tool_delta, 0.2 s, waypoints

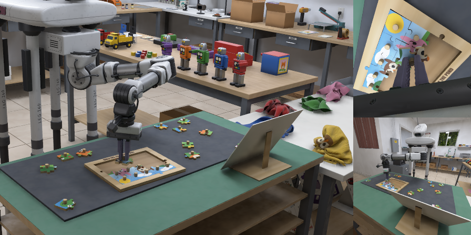R -146 672 1487, 0 100 0, -99 0 14, 10. Base. Camera 750, 2 33 94, 100 -5 0

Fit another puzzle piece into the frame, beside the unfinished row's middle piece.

R465463503501499452490
